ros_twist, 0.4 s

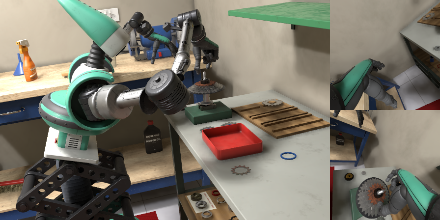R 509 -104 1005, -2 2 -100, 71 70 0, 41, tips 15 8 117, 15 86 119, 6 43 74, -10 40 66, -21 39 60. L 453 298 984, 0 -1 -100, -100 0 0, 96, tips 15 12 123, 21 -106 124, 4 -106 125, -13 -107 122, -28 -104 102. Base. Camera 109 -1364 1315, 18 93 -32, 97 -22 -12

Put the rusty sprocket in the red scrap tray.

right_twist: {linear: {x: 0.002, y: 0.002, z: -0.068}, angular: {x: 0.00, y: 0.00, z: 0.00}}
right_gripper: {position: 0.041}
right_thumb: {thumb_x: 0.000, thumb_y: 0.000, thumb_z: 0.000}
right_index: {index_x: 0.000, index_y: 0.000, index_z: 0.000}
right_middle: {middle_x: 0.000, middle_y: 0.000, middle_z: 0.000}
right_ring: {ring_x: 0.000, ring_y: 0.000, ring_z: 0.000}
right_little: {little_x: 0.000, little_y: 0.000, little_z: 0.000}
left_twist: {linear: {x: 0.000, y: 0.000, z: 0.000}, angular: {x: 0.00, y: 0.00, z: 0.00}}
left_gripper: {position: 0.096}
left_thumb: {thumb_x: 0.000, thumb_y: 0.000, thumb_z: 0.000}
left_index: {index_x: 0.000, index_y: 0.000, index_z: 0.000}
left_middle: {middle_x: 0.000, middle_y: 0.000, middle_z: 0.000}
left_ring: {ring_x: 0.000, ring_y: 0.000, ring_z: 0.000}
left_little: {little_x: 0.000, little_y: 0.000, little_z: 0.000}
cmd_vel: {linear: {x: 0.000, y: 0.000}, angular: {z: 0.000}}
